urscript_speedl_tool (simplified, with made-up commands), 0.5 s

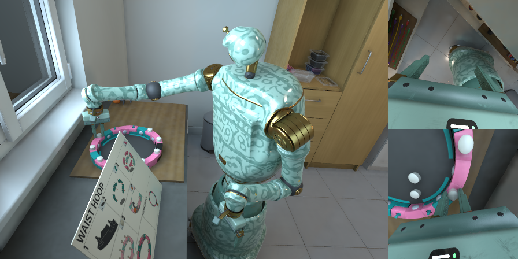R -398 689 958, 0 100 -1, -90 0 -44, 23. L 204 843 581, 0 100 0, -45 0 89, 110. Base. Camera 1533, 5 54 84, 100 -8 0

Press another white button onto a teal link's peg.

right: speedl(in_tool([0.002, 0.000, 0.002, 0.00, 0.00, 0.00]), a=5)
right: rq_move(254)
left: speedl(in_tool([0.000, 0.000, 0.000, 0.00, 0.00, 0.00]), a=5)
left: rq_move(0)
set_base([0.000, 0.000, 0.000])
